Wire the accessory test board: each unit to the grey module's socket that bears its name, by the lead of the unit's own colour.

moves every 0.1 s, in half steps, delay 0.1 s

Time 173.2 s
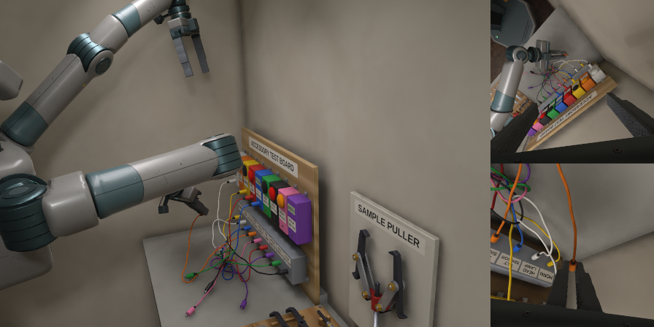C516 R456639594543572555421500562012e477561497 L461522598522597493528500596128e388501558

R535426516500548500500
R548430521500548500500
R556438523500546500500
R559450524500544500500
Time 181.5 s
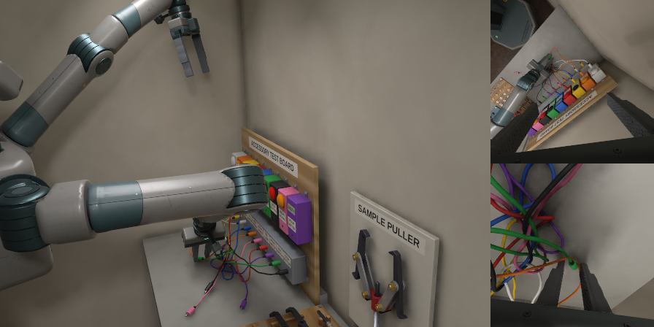C516 R452672567481583553406500466028e493575463 L461522598522597494528500596128e388501559

hold
hold
hold
R496490500
R496478500
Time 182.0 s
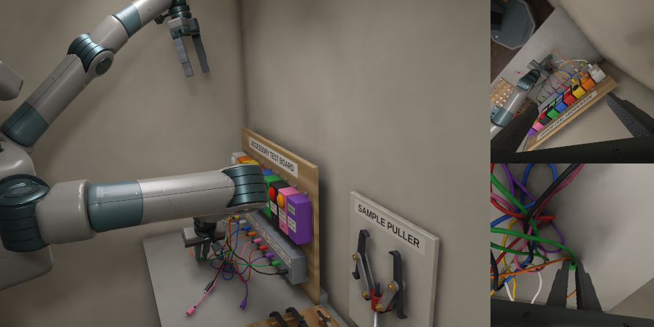C516 R452672567481583553406500466012e493574463 L461522598522597494528500596128e388501559

R497464499500502500500
R499452498500504500500
R503444496503510501500
R504442494505514502500
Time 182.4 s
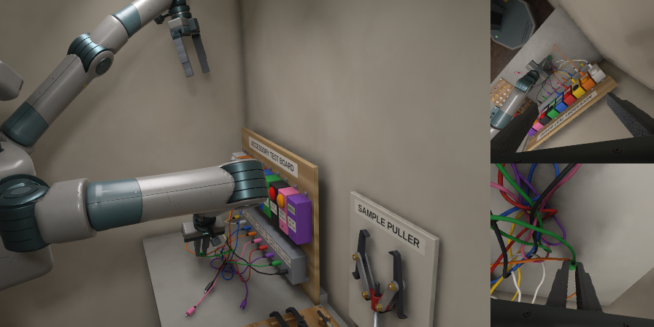C516 R453665566482583553405500468012e494570461 L461522598522597493528500596128e388501558

R505452493505514502500e505488473
R505466493504512500500e504490480 Le504508512
R500480496
hold
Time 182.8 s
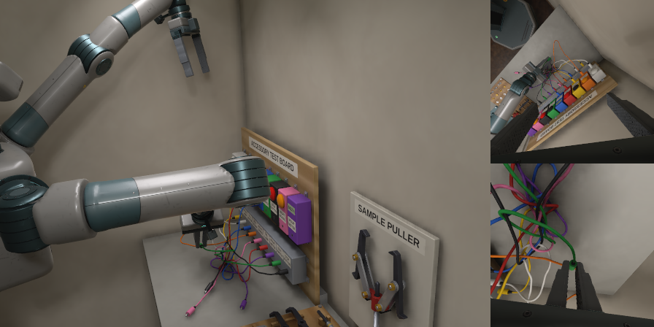C516 R454659565485581557403500475012e494568457 L461522598522597494528500596128e388501559

hold
hold
hold
hold
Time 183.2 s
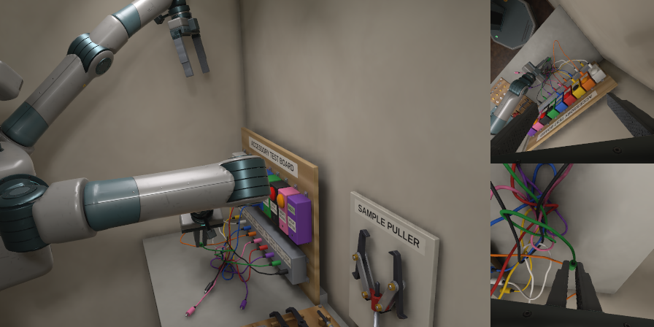C516 R454658565486581557403500475012e494568457 L461522598522597493528500596128e388501558

hold
hold
hold
R502492495503508501500
R510482488503518501500
